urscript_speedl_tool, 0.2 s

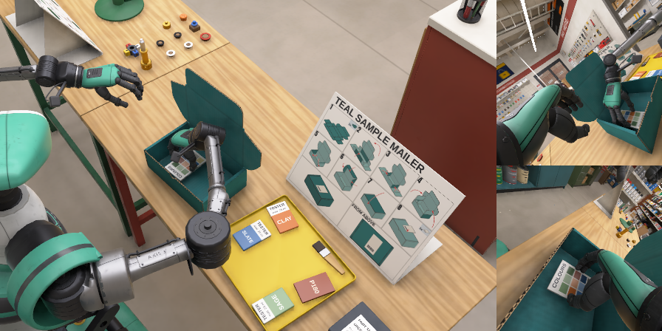R -182 1194 945, -2 100 0, -70 -2 71, 52, tips 15 13 124, 24 79 125, 7 81 125, -11 43 57, -22 42 51. L -315 1013 1015, 57 82 5, -82 57 -6, 37, tips 15 -21 124, 21 -73 125, 4 -73 125, -12 -73 121, -27 -75 109. Base. Camera 2048, 0 79 61, 100 0 0

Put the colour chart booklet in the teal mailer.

speedl(in_tool([0.002, 0.000, 0.039, 0.00, 0.00, 0.00]), a=5) # right
rq_move(156) # right
set_thumb([0.000, 0.000, 0.000]) # right
set_index([0.000, 0.000, 0.000]) # right
set_middle([0.000, 0.000, 0.000]) # right
set_ring([0.000, 0.000, 0.000]) # right
set_little([0.000, 0.000, 0.000]) # right
speedl(in_tool([0.000, 0.000, 0.000, 0.00, 0.00, 0.00]), a=5) # left
rq_move(156) # left
set_thumb([0.000, 0.000, 0.000]) # left
set_index([0.000, 0.000, 0.000]) # left
set_middle([0.000, 0.000, 0.000]) # left
set_ring([0.000, 0.000, 0.000]) # left
set_little([0.000, 0.000, 0.000]) # left
set_base([0.000, 0.000, 0.00])
